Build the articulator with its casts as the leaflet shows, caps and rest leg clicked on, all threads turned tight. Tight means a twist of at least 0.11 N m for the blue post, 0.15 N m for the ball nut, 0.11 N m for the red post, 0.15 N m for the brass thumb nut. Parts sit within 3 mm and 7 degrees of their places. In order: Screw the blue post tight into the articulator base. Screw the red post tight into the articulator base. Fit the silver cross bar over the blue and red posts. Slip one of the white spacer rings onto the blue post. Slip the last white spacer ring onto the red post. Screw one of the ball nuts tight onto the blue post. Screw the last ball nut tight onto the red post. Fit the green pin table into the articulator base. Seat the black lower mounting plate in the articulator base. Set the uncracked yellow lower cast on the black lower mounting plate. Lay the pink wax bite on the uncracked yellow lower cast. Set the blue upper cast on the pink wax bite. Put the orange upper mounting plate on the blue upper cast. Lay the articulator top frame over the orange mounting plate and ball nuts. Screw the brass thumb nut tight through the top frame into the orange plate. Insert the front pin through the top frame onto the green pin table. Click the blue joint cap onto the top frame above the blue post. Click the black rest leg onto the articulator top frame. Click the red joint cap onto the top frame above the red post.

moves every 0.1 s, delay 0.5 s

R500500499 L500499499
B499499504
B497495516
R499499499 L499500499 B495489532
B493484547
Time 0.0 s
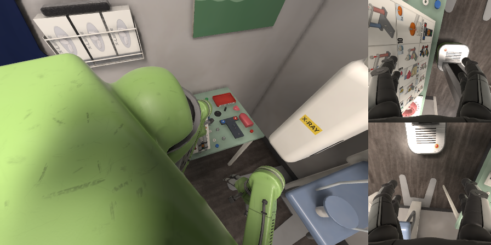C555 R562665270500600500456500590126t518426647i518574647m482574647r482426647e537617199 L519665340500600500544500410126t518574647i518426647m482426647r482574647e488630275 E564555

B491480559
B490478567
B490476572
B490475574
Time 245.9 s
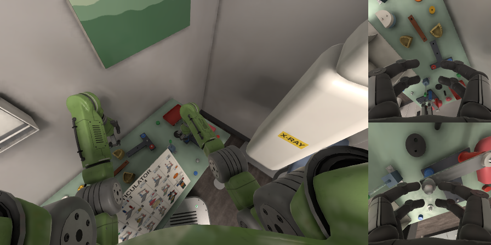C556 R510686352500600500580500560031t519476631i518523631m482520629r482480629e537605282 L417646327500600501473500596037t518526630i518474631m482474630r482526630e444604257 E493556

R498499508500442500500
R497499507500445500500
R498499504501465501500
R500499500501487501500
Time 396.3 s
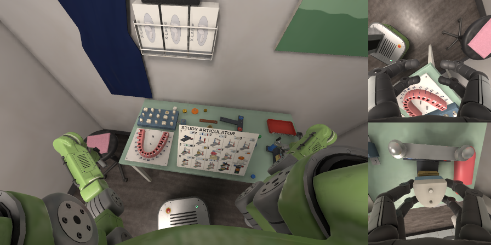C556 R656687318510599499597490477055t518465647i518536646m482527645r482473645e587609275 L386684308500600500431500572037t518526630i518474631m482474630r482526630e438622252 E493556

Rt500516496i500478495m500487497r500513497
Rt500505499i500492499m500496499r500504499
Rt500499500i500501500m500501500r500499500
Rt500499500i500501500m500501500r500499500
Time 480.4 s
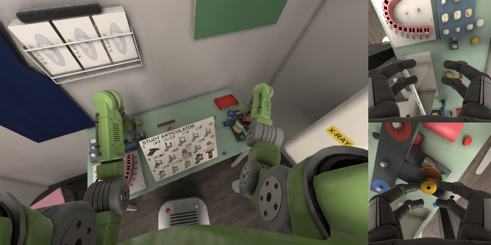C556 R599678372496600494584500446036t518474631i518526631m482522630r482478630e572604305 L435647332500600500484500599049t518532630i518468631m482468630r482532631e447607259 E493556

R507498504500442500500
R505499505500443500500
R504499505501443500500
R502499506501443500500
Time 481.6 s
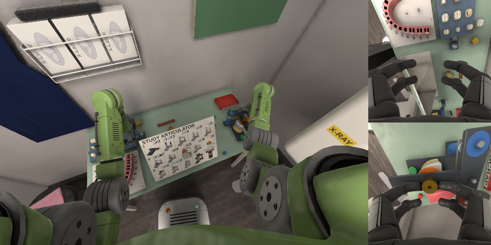C556 R605677377506600502466500594033t519476631i518525631m482525631r482476630e572610304 L435646332500600500484500599049t518532630i518468631m482468630r482532631e447607259 E493556

R491499500500443500500
R492499498501443500500
R491499496501443500500
R492499495500443500500
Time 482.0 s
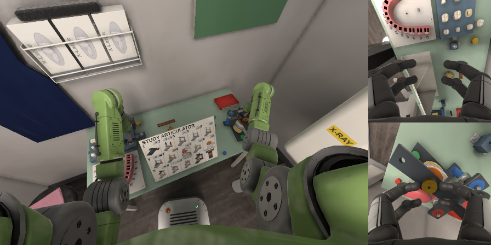C556 R603677380503600506408500538033t519476631i518525631m482525631r482476630e572612304 L435646332500600500484500599049t518532630i518468631m482468630r482532631e447607259 E493556

R493498494500442500500
R494499492500442500500
R495499491500443500500
R497499491500447500500
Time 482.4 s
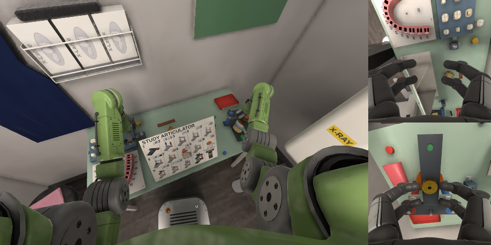C556 R599677379497600507409500458033t519476631i518525631m482525631r482476630e572614303 L435646332500600500484500599049t518532630i518468631m482468630r482532631e447607259 E493556

R498499494500466500500
R499499496500487500500
hold
R500499499500500500500
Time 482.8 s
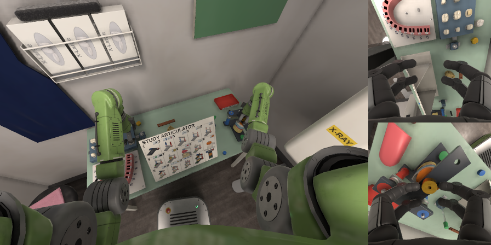C556 R597677377493600502470500405033t519476631i518525631m482525631r482476630e572614304 L435646332500600500484500599049t518532630i518468631m482468630r482532631e447607259 E493556

hold
hold
Rt500503500i500497500m500497500r500503500
R499499499t500509500i500492500m500492500r500508500
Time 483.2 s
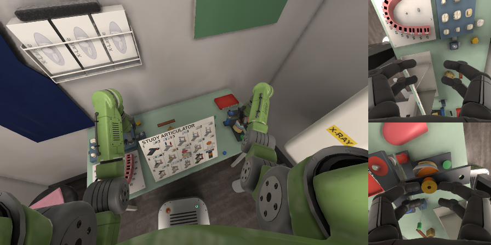C556 R596677375493600500500500400033t519476631i518525631m482525631r482476630e571615303 L435646332500600500484500599049t518532630i518468631m482468630r482532631e447607259 E493556

Rt500512500i500488500m500488500r500512500
Rt500501500i500497500m500497500r500502500
Rt500502497i500491495m500494496r500506496
R499501498t500508493i500482488m500487491r500513491
R499502499t500514491i500478485m500482487r500519487
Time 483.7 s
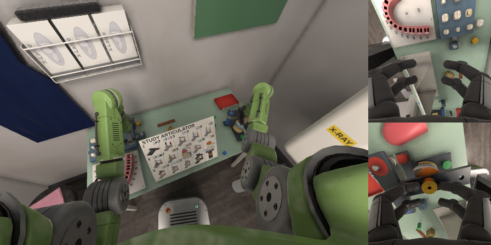C556 R596677376493600500500500400030t519477631i518523631m482523631r482477630e572614304 L435646332500600500484500599049t518532630i518468631m482468630r482532631e447607259 E493556

R500502500500504500500i500479487m500487491r500514491
R500502502500523500500t500517491i500475486m500488495r500512495
R501502505500544500500
R502502506500555500500t499517491
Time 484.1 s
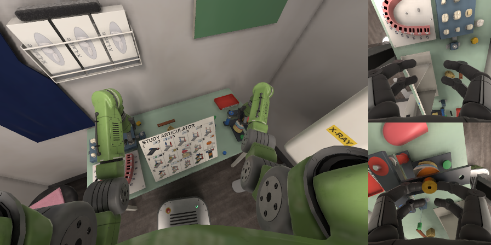C556 R596677376493600500500500400022t519481630i518519630m482515629r482485629e572614304 L435646332500600500484500599049t518532630i518468631m482468630r482532631e447607259 E493556

R504502506500558500500m500488493
R505503505500558501500
R506502504500558501500
R507502502500558500500
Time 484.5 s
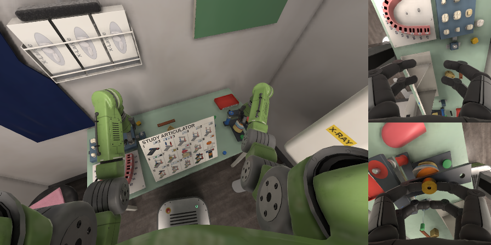C556 R597677377493600502479500402021t519482630i518519630m482507625r482494625e572614304 L435646332500600500484500599049t518532630i518468631m482468630r482532631e447607259 E493556

R508502501500558500500
R508502499501558500500
R508502497501558500500
R508502495500558500500
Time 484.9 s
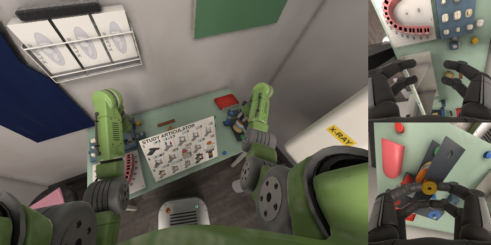C556 R599677380497600506414500449020t518482630i518519630m482506626r482494626e572612305 L435646332500600500484500599049t518532630i518468631m482468630r482532631e447607259 E493556

R507503494500558500500
R506503492500558500500
R504503491500558500500
R502503490500558500500
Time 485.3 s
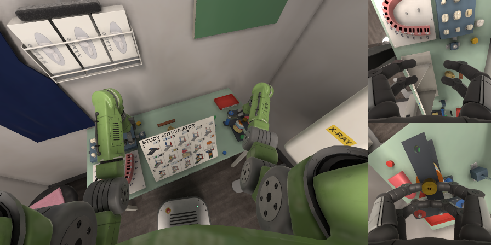C556 R603677380502600507404500529020t518482630i518519630m482506626r482494626e572611305 L435646332500600500484500599049t518532630i518468631m482468630r482532631e447607259 E493556

R501503490500558499500
R499503490500558499500
R497503490500558500500
R496503490500558500500
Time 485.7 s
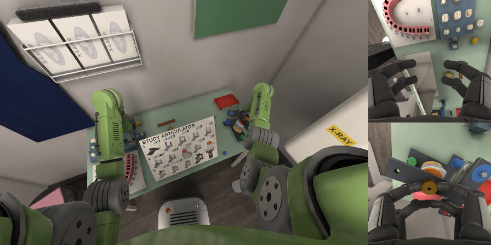C556 R605677378506600503456500590020t518482630i518519630m482506626r482494626e572608305 L435646332500600500484500599049t518532630i518468631m482468630r482532631e447607259 E493556

R495503491499558500500
R493503492499558500500
R492503494499558500500
R491503495499558500500
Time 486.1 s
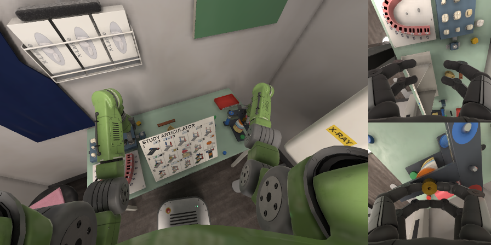C556 R605677375506600498537500593020t518482630i518519630m482506626r482494626e572605305 L435646332500600500484500599049t518532630i518468631m482468630r482532631e447607259 E493556

R491503497499558500500
R491503499499558500500
R492503500499558500500
R492503502499558500500
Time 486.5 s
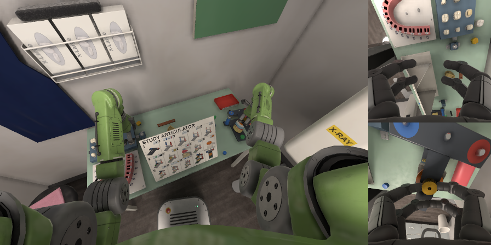C556 R603677372502600494593500536020t518482630i518519630m482506626r482494626e573601305 L435646332500600500484500599049t518532630i518468631m482468630r482532631e447607259 E493556

R493503503499554500500
R496501501500535500500t501517490i499475486m500488492r500512492
R498500499500514501500i499475486
Ri499475486
